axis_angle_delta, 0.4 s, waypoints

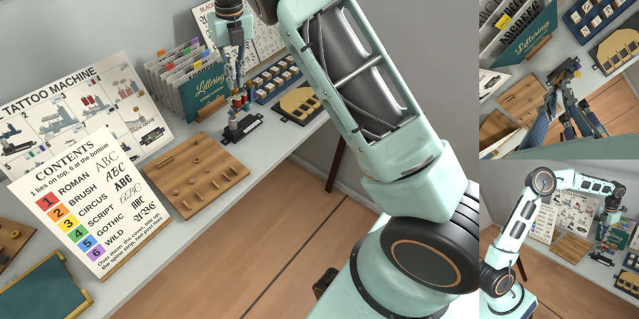R 587 -199 198, -1 0 -100, -43 -90 0, 13. Base. Camera 78 279 682, 48 -44 -76, -72 -69 -5

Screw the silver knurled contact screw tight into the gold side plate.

rotation: 0.18 0.12 -0.98 0.2; gripper: 2.8
base: 0.0 0.0 0.0
